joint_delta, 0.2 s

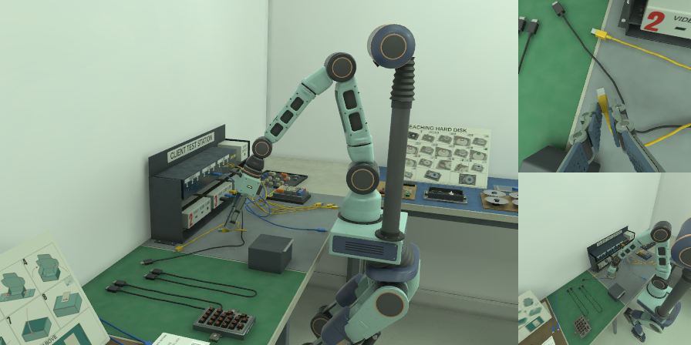R joints -7 10 14 133 5 15 -15, 437 163 901, 33 19 -92, 49 -87 0, 13. Torso joints 295. Base. Camera -173 1665 1536, 31 -91 -27, -95 -33 2

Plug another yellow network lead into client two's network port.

R416447398551396498721487
